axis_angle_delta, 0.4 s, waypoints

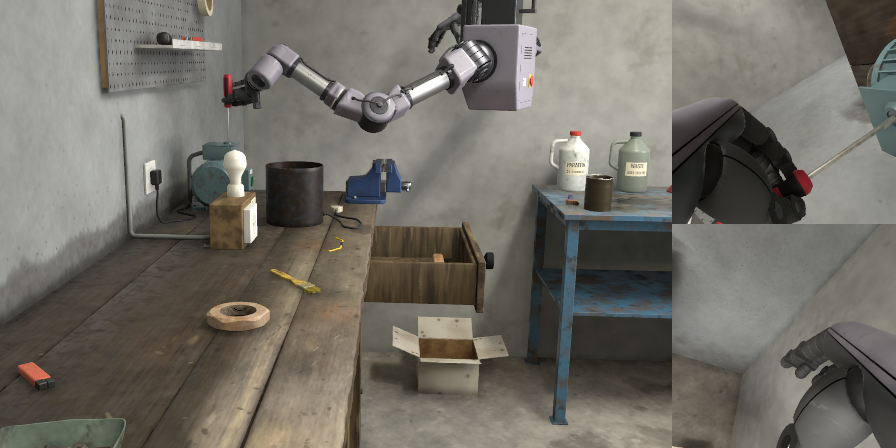R 280 -352 1362, 0 0 -100, 100 0 0, 96, tips 15 -12 123, 26 105 124, 5 106 125, -16 106 122, -40 102 103. L 690 506 1204, 96 1 -26, 4 98 18, 13, tips 16 -32 124, 22 -62 125, 5 -58 125, -12 -59 122, -30 -57 109. Base. Camera -553 2482 1327, 40 -89 -21, -91 -41 1

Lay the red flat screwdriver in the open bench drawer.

right position: 0.0 0.0 0.0
left position: 0.0 -0.1 1.3; rotation: 0.04 -0.06 1.00 5.2; gripper: 0.0; thumb: 0.3 -3.3 -1.6; index: -0.2 2.2 -1.0; middle: 0.0 1.2 -0.6; ring: 0.0 0.6 -0.2; little: -0.3 0.2 0.0
